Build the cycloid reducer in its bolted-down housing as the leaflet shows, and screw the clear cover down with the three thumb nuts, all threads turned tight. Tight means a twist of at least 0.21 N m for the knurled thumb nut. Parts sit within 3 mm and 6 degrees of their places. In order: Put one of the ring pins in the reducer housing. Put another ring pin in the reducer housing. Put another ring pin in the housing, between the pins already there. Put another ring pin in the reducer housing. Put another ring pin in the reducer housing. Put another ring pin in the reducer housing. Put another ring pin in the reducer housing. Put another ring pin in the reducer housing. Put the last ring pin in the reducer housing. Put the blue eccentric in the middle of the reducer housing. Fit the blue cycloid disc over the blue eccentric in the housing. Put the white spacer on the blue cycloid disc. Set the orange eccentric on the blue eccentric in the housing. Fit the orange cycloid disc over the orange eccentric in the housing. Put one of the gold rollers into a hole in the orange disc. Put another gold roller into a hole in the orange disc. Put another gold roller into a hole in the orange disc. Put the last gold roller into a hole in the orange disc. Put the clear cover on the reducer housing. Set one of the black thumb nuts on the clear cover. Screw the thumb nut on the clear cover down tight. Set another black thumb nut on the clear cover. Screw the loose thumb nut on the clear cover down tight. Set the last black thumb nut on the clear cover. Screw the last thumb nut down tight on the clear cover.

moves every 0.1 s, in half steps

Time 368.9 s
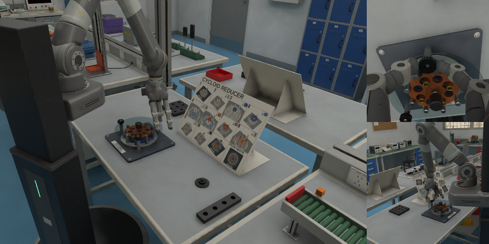C529 R472659541500600500534500406028t500473676i530600673m500524678r470606671e422506557

R500500500499514498500t500497500m500503500
Rt500497500
hold
R500502500500492500500i500512493m500502500r500510494
R500500500500464500500i500516490r500513491
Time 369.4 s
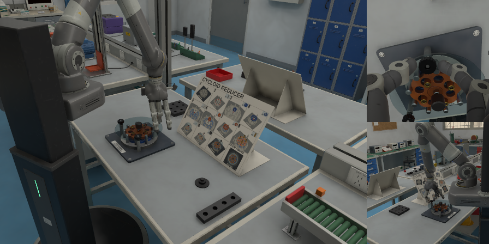C529 R472659541500600500538500407034t500470676i530604671m500527678r470609669e422506558

R500500500501432502500i500516490r500515489
R502500499500408500500i500513491r500510492
R502500499500392500500i500510493r500508494
R498498501500386500500i500508494
R500498500500386500500i500505496r500503497
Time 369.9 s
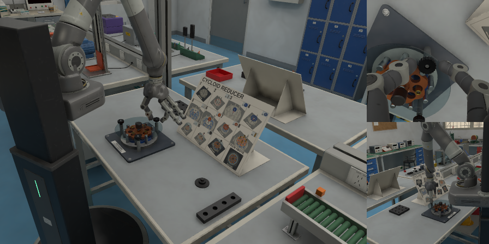C529 R472659541500600500597500478035t500470676i530623658m500528678r470623658e428501547

R500500500500386500500
R500500500500386500500i500501499r500502498
R498500501501384502500r500504496
R498500501498386501500
R501500502500386500500r500504496
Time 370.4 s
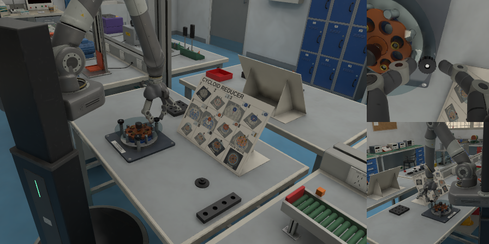C529 R472659541500600499563500577035t500470676i530625657m500528678r470622659e434498536

R500500500500386500500t500504500m500495500r500503497
R499500498500386500500t500503499i500499501m500496499r500502498
R497500500500390500500t500506498i500496503m500490497r500500499
R498500501500402500500t500501500i500500499m500498500r500503497
R500498500500426500500t500505499i500498502m500493498r500502498
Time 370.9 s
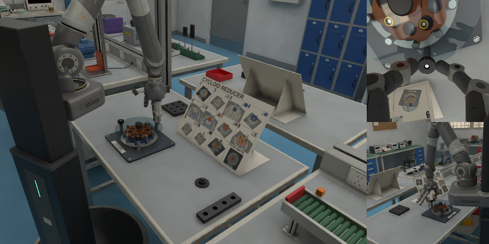C529 R471659541500600500467500595027t500473675i530622659m500523677r470619662e439497527

R502498499500488500500t500509498i500494505m500488496r500499500
R500500500500552500500t500511496m500484494r500496504e491502521
R501500502500592500500t500509497i500492506m500485495r500494504
R501500502500612500500i500492506r500495503
R500500500500616500500i500492505m500488496r500493505
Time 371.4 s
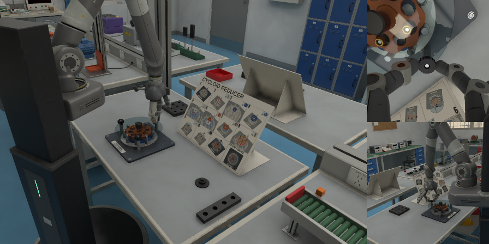C529 R472659541500600500532500595024t500474675i530613666m500521677r470611668e437498531

R500500500500616500500t500508498i500492505r500492505
R502500499500614500500i500492505m500489497r500492505
R500500500500614500500t500507498i500492505m500490497r500496502
R500500500500614500500i500492505r500496502
R500500500500614500500i500493503m500491497r500496502e477512543
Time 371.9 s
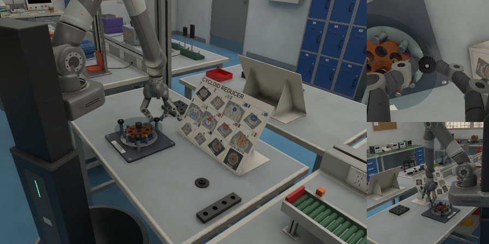C529 R472659541500600500599500514024t500474675i530601674m500521677r470602673e432499541

R500500500500614500500t500506498m500492497r500496502
R500500500500614500500i500497501m500492498r500496502
R499500498500614500500t500505499i500497501
R499500498500612500500t500504499i500498501m500494498
R500502500500600500500t500501499i500500501m500498499r500501500
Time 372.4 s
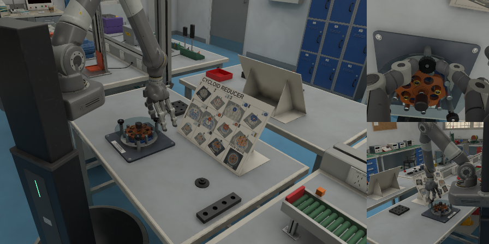C529 R472659541500600501558501419025t500474675i530595676m500522678r470598675e425504553

R500500500500576500500t500499500i500502499m500501500r500502499
R500500500500512500500t500498500i500501499m500502500
R500500500500446500500t500497500m500502500
R500500500500408500500
R500500500500390500500t500499500m500501500
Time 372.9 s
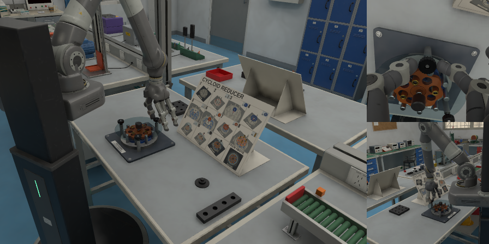C529 R472659541499600500578501438030t500471675i530597675m500525678r470600674e426503552

R500500500500384500500i500508496m500502500r500507496
R501500502500384500500i500518490r500515490e520486462
R501500502500386500500t500499500i500520488m500502500r500516490
R498500501500386500500i500517488m500502500r500516489
R500498500500386500500i500511491r500511492
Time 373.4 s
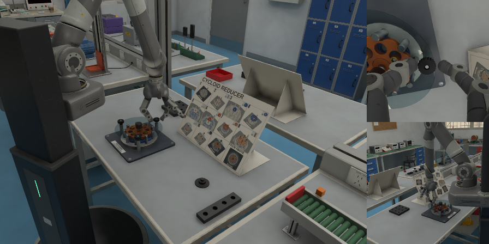C529 R472659541500600500590500543034t500470675i530618662m500527678r470619662e432500541

R499498498500386500500i500507494r500506494
R500500500500386500500i500504497
R500500500500386500500t500503500i500503498m500496500r500503497
R500500500500386500500t500504500
R498500501500388500500m500496500
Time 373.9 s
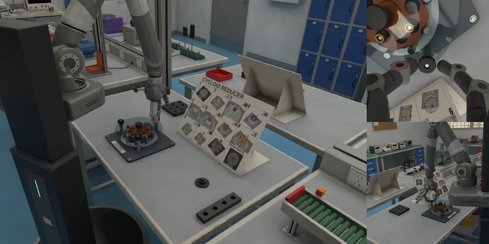C529 R472659541501600500502500600029t500472675i530625657m500525678r470625656e438498530

R497500500498402501500t500501500i500499501r500499501
R500500500500420500500t500504499i500497503m500493498r500495504e509500484
R501500502501454502500t500508497i500493506m500487495r500493506
Rt500510496i500492507m500485494r500492506
Rt500510497i500492506m500487495r500492506
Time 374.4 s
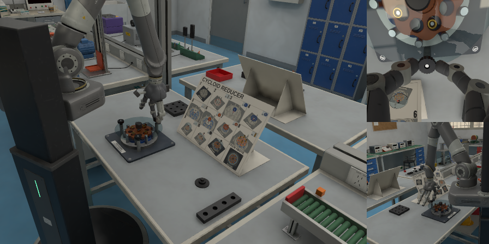C529 R472659541500600500454500589024t500474675i530618663m500521677r470617663e440498526

Rt500510497i500492506m500486495r500492506
R500498500500506500500t500511497i500492506r500492505
R500498500500530500500i500492505r500492505
R500498500500560500500t500510497i500493505r500492505
R500500500500584500500i500496502r500492505
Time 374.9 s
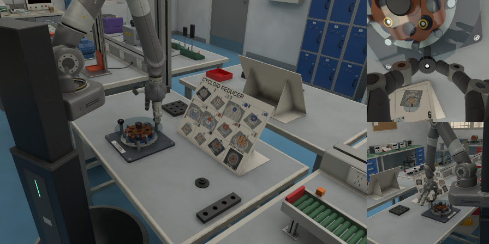C529 R472659541500600500485500599023t500475675i530607671m500521677r470605670e439498528

R500500500500596500500t500509497i500496502m500487496r500492504
R500498500500600500500i500500499r500492504
R500498500500602500500m500488496r500493504
R500500500500600500500t500508498
R500500500500600500500m500489497
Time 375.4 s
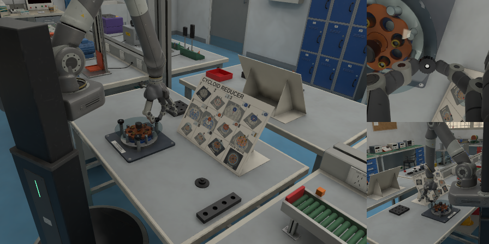C529 R472659541500600500573500569024t500474675i530601674m500521677r470596676e435498535

R500498500498600501500t500507498m500490497
R500498500498602501500e477508543
R500500500500602500500t500506498m500491497
R500500500500600500500m500492497
R500500500500600500500t500505499m500493498
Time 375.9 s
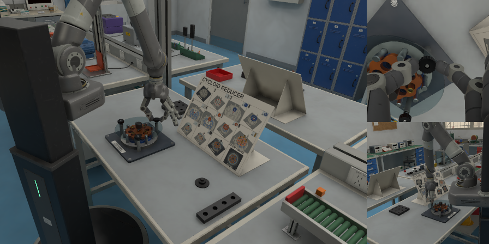C529 R472659541499600500598501478024t500474675i530601674m500522677r470595677e430501545

R500500500499600498500
R500498500499600498500m500494498
R500500500500598500500t500504499i500505497m500495499
R500500500500588500500t500501499i500502499m500498499e475520542
R500500500500566500500t500499500i500500501m500501500
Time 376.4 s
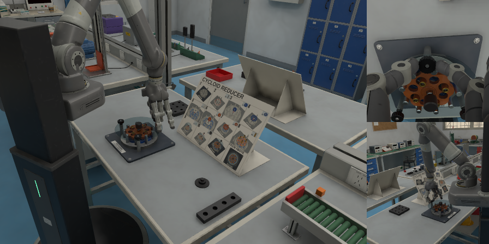C529 R472659541500600500544500410026t500474676i530602674m500523678r470595677e423505556

R500500500500510500500t500498500m500502500
R500500500500454500500t500497500m500502500
R500500500500418500500t500497500i500501500
R500500500500404500500t500498500i500505497m500502500r500505497
R500500500500398500500i500512493m500502500r500515492
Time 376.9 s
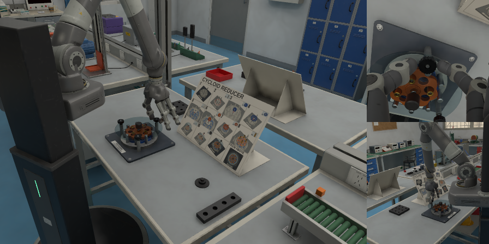C529 R472659541500600500585500448032t500471676i530604673m500525678r470597675e426503551

R500498500500398500500i500513491m500502500r500519489
R500498500500398500500i500513491m500502500r500519488
R501500502500400500500i500512490r500515489
R500500500500400500500i500509492r500510492
R500500500500400500500i500507494r500506495
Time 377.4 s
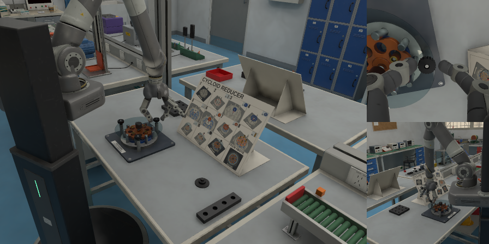C529 R472659541500600500591500542034t500470676i530621659m500528678r470622660e432499540

R498500501500400500500r500504497
R500500500500400500500
R500500500498400501500
R500500500498400501500t500504500m500496500e511498478
R498500501500400500500t500502499m500497499
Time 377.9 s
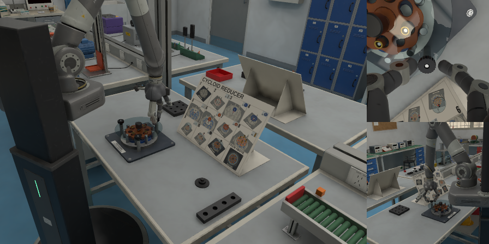C529 R472659541500600499516501599031t500472676i530625657m500526678r470623658e437498532

R497500500501402502500t500506499i500497502m500491498r500499501
R499498498500412500500t500509497i500493506m500487495r500495504
R500498500500430500500t500510497i500493506m500485495r500491507
R500500500500460500500t500511497i500492506m500485495r500491507
Ri500492506r500492506
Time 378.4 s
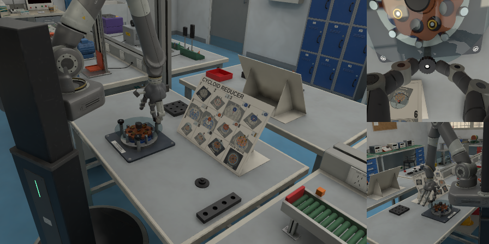C529 R471659541500600500454500589024t500474675i530615665m500522677r470614666e440498526

Ri500492506r500492505
Ri500492505r500492505
R501500502500506500500i500492505r500492505
R501500502500530500500i500493504r500492505
R501500502500560500500i500492504r500493504e491500521
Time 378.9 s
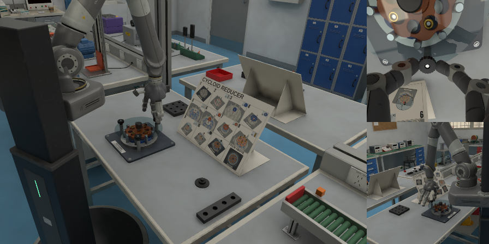C529 R472659541500600500470500595024t500475675i530604672m500522677r470602673e440498527

R500500500500582500500
R500500500500596500500t500509497i500494503m500487496
R500500500500602500500i500494503m500488496r500498500
R500500500500602500500
R500500500500600500500i500497501r500498501
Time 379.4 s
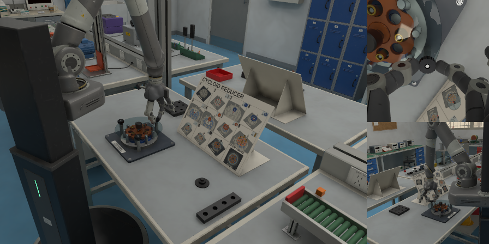C529 R472659541500600500558500581024t500474675i530595676m500522677r470597675e436498534

R500500500500600500500r500497501e481506535
R500500500500600500500t500508497
R500500500500600500500
R500500500500600500500
R500498500500600500500
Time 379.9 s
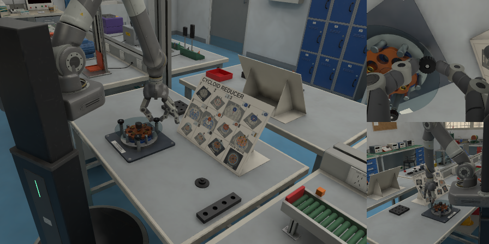C529 R472659541500600500600500498024t500474675i530594676m500522677r470594676e431500543

R500498500500602500500
R500500500500602500500t500510497m500487496
R500500500500600500500
R500500500500598500500t500507498m500490497e472520547
R500500500500588500500t500502499m500496499
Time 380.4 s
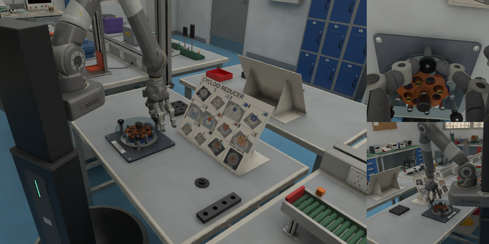C529 R472659541500600501555501417024t500475675i530594676m500522677r470594676e424504554

R500500500500566500500t500499500m500501500
R500500500500510500500t500497500m500502500
R500500500500452500500
R500500500500418500500
R500500500500404500500
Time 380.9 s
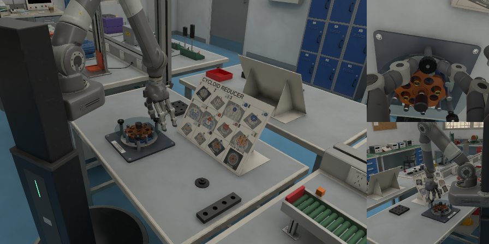C529 R472659541500600500574501432029t500472675i530594676m500525677r470594676e425504553

R500498500500398500500
R500498500500398500500i500510495m500501500r500510495
R500500500500400500500
R500500500500400500500t500499500i500515492m500502500r500514492
R500500500500398500500i500517489r500514491
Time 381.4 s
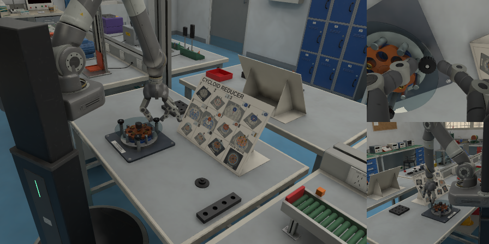C529 R472659541500600500597500524031t500472675i530607670m500526677r470607670e431500543

R500500500500398500500t500498501i500516489m500502501r500514491
R500500500500400500500i500512491r500511493
R498500501500400500500i500508494r500508494
R500498500500400500500i500505496r500506495
R500498500500400500500t500505500m500495500r500505496
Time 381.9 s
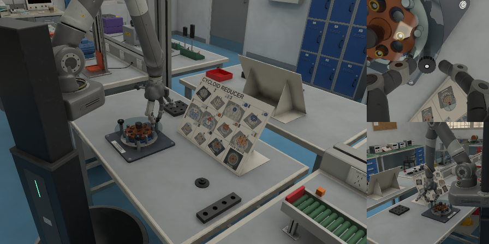C529 R472659541500600500534500594035t500470676i530624657m500528678r470622659e436498533

R500500500500400500500t500503499m500496499r500503498
R498500501500402500500t500507498i500498502m500490497r500496503
R498500501500414500500t500502499i500501499m500497499r500499500e510498483
R500500500500430500500t500506498i500499501m500493498r500498502
R500500500500460500500t500510497i500495504m500487496r500493505
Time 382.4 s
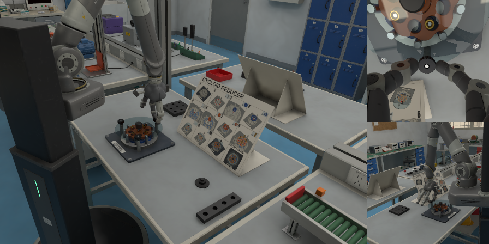C529 R471659541500600500456500590025t500473675i530623659m500522677r470623659e439497527

R500500500500488500500t500512497i500491507m500485495r500492506
Ri500491507r500492506
Rt500510497i500492506r500492505
R501500502500506500500t500509497i500492505m500489496r500492505
R501500502500530500500t500508498i500492505m500490497r500492505
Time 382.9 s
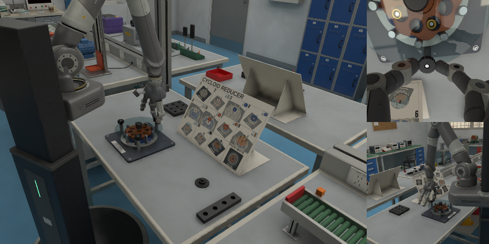C529 R471659541500600500459500591024t500474675i530609669m500521677r470608669e440497527

R501500502500560500500t500507498i500492505m500491497r500492505
R500500500500582500500i500492505r500492505
R500500500500596500500t500506498m500492498r500492504
R500500500500602500500r500492504
R500500500500602500500m500493498
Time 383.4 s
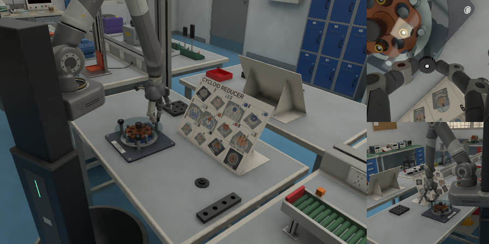C529 R472659541500600500541500591024t500474676i530600674m500521677r470597675e436498533

R500500500500600500500
R502500499500600500500t500505499m500493498e482508534
R502500499500602500500m500494498
R500500500500600500500
R500500500500600500500i500500499r500501500
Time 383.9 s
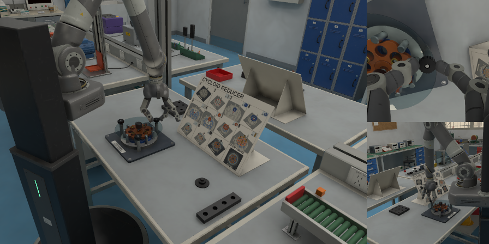C529 R472659541500600500599500517024t500474676i530600675m500522677r470595676e432500541

R500500500500600500500t500504499i500501499m500495499r500502499
R500500500500600500500i500501499r500503498
R499500498500600500500r500504498
R500500500500602500500t500503499i500501499m500496499r500505498e473518546
R500500500500600500500t500502499i500501499m500497499r500503499
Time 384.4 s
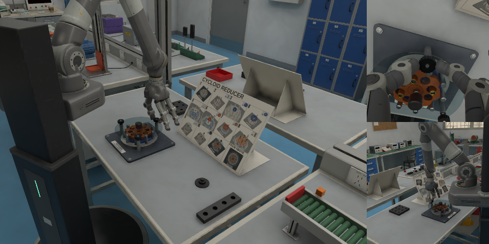C529 R472659541499600500569501428025t500474676i530601674m500522678r470601674e426503552

R500500500500586500500t500501500m500499500r500499500
R499502498500566500500t500499500i500500501m500501500r500496501
R499500498500510500500t500498500i500499501m500502500r500497501
R500500500499454498500t500496500m500503500
R500500500500418500500
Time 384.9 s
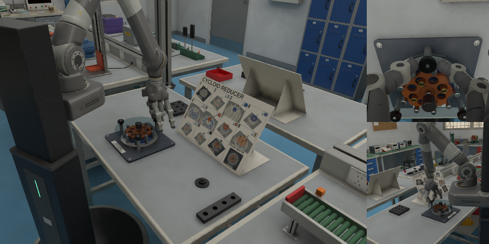C529 R472659541500600500559500420031t500471676i530600674m500525678r470598675e423505556

R500500500500402500500t500498500i500508495m500502500r500509496
R503500500500398500500i500516490m500502500r500515491
R501500502500398500500i500516490r500516490
R501498502500400500500i500515489r500516489
R500498500500400500500i500510492r500513491
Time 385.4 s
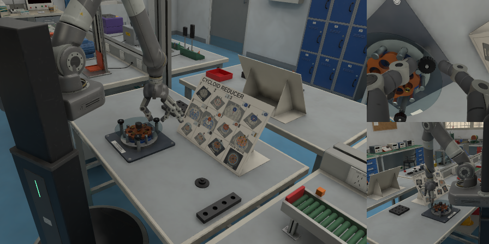C529 R472659541500600500600500504034t500470676i530619662m500527678r470618663e430501545

R499500498500400500500i500507494r500509493
R498500501500400500500
R498500501500398500500i500502498
R500500500500400500500r500504497
R500500500500400500500e514496475
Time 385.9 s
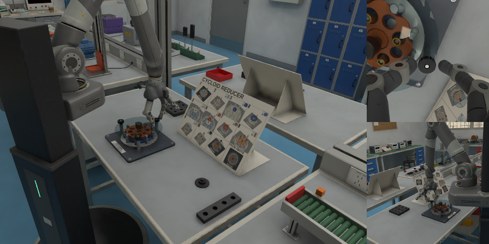C529 R472659541500600500552500585034t500470676i530624657m500527678r470623659e435498535

R500500500498400501500t500504500m500496500r500503497
R498500501498400501500t500503499i500500501m500495499r500500499
R500500500500402500500t500503500i500501500m500497500r500501500
R499500498501412502500t500503499i500499501m500496499r500499501
R500500500501430502500t500507498i500496503m500491497r500497503
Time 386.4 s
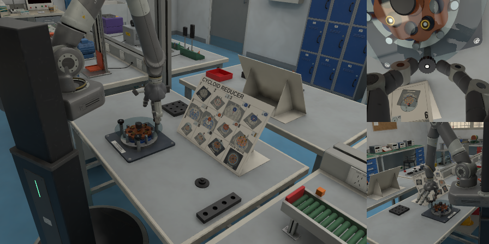C529 R471659541500600500465500594027t500473676i530624658m500523678r470624657e439498528

R501500502500460500500t500511496i500493506m500484494r500493506
Ri500492506m500486495r500492506
Rt500511497i500492506r500492506
R500498500t500510497i500492506r500492506
R500498500500506500500i500492505m500488496r500492505
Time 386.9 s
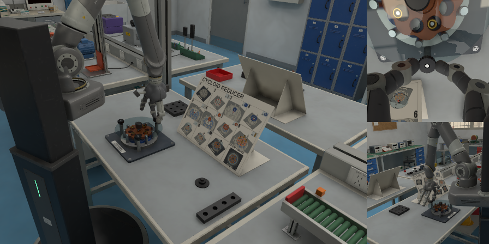C529 R472659541500600500455500589024t500474675i530613666m500521677r470613666e440498527

R500498500500530500500i500492505r500492505
R500498500500560500500t500509497i500492505m500488496r500492505
R500500500500582500500t500508498i500492505m500489497r500492505
R500500500500596500500i500492505r500492505
R500498500500602500500i500493504m500490497r500491504e480502534
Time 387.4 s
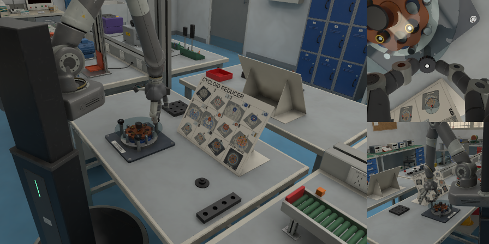C529 R472659541500600500523500597024t500474675i530600674m500522677r470601673e438498531

R500498500500602500500t500507498r500493503
R500500500500600500500t500506498m500492497r500495502
R500500500500600500500t500505499m500493498
R500500500500600500500i500499500m500494498
R500500500500600500500
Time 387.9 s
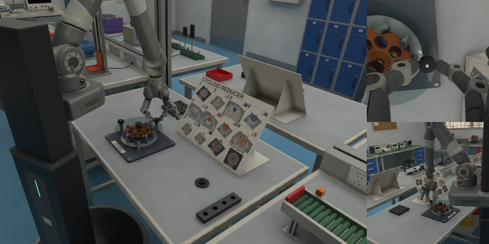C529 R472659541500600500594500535025t500474676i530597676m500522677r470595676e433499539

R500500500500600500500t500505498m500495498r500502500
R500500500500600500500t500504499i500501499r500503499
R500500500500602500500i500503498m500496499r500504498
R500500500500602500500i500504498m500495499r500504498e472516547
R500500500500600500500i500502499m500494498r500502499
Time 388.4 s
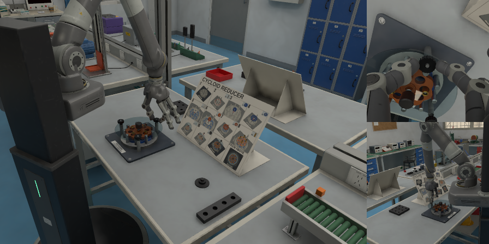C529 R472659541500600501582501442025t500474676i530599674m500522678r470599674e427502550

R498500501500598500500m500495499
R500500500500588500500t500501500i500499501m500498500r500499501
R500500500498566501500t500499500m500501500
R500500500500510500500t500497500m500502500
R500500500499452498500t500496500i500499500m500503500r500499500
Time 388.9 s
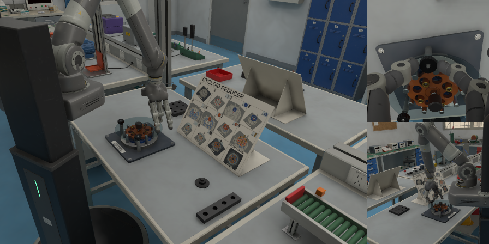C529 R472659541500600501547501412029t500473676i530599675m500525678r470599675e422506557

R502500499500418500500t500497500
R500500500500404500500i500507496r500507496
R501498502500398500500i500516491m500502500r500516490
R500498500500398500500i500516490r500518489
R500500500500400500500i500516489r500516489
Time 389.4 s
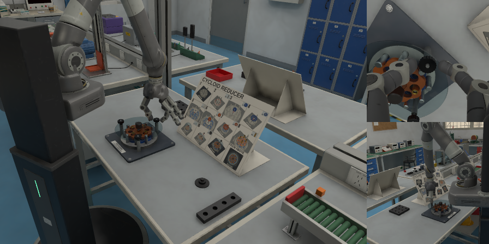C529 R472659541500600500599500485034t500470676i530613666m500527678r470614665e428501547

R500500500500400500500i500512491r500512491
R500500500500398500500i500509493
R498500501500398500500r500505496
R498500501500400500500i500502498
R500500500500400500500
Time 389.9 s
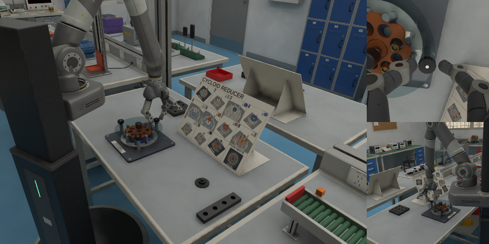C529 R472659541500600500567500574034t500470676i530624658m500528678r470625657e434499537

R500498500500400500500i500501499
R500498500498402501500t500504500m500496500
R500500500498400501500t500503499i500499500m500496499e512498479
R498502501500402500500t500506498i500495504m500491497r500497502
R499500498500414500500t500502499i500501500m500498499r500499500
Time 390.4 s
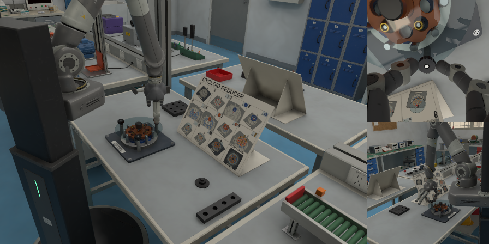C529 R471659541500600499479501598026t500473675i530622659m500523677r470623659e438498530

R500498500500430500500t500506498i500498502m500493498r500498501
R501500502500460500500t500509497i500494505m500487496r500493506
R500500500500488500500t500511497m500484495r500492506
Ri500492506r500492506
Rt500511497i500492506r500492506
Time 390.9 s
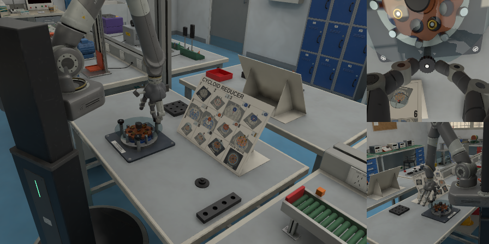C529 R471659541500600499455501589024t500474675i530615665m500521677r470614665e439497527

R501500502501506502500t500513496i500492505m500482493r500492505
R501502502501532502500t500522492i500492505m500469486r500492505
R501502502500562500500t500527489i500492505m500463481r500492505
R501502502500574500500i500492505m500462480r500492505
R501502502500578500500t500527488i500492505r500492504e488502528
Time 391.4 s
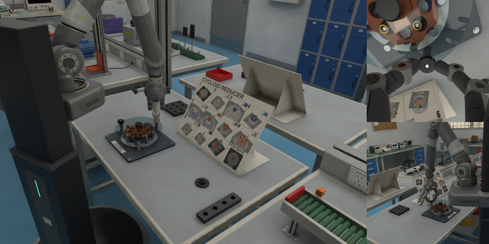C529 R471659541500600500499500600022t500475675i530603673m500521677r470602673e438498529

R501502502500578500500i500493504r500492504
R501502502500576500500r500494503
R501500502500576500500
R501502502500578500500
R500502500500576500500
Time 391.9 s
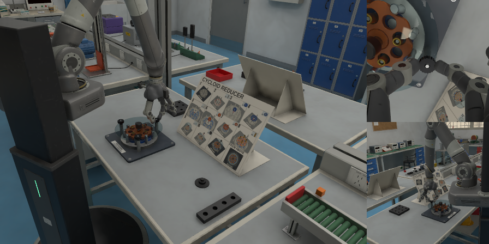C529 R472659541499600500566501575022t500475675i530597676m500521677r470595676e435499536

R500500500500576500500
R500502500500576500500
R500502500500576500500
R500500500499576498500
R500500500499576498500e480508531
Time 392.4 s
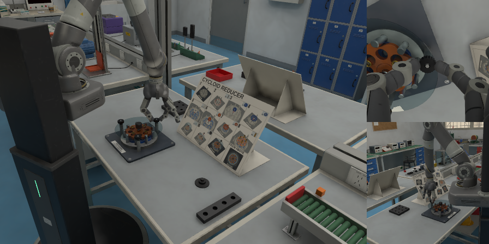C529 R472659541499600500599501511022t500476675i530597676m500521677r470595676e431500543

R500502500502576499500
R500502500502576499500
R500500500500576500500
R500500500500574500500
R500500500500574500500e479516537
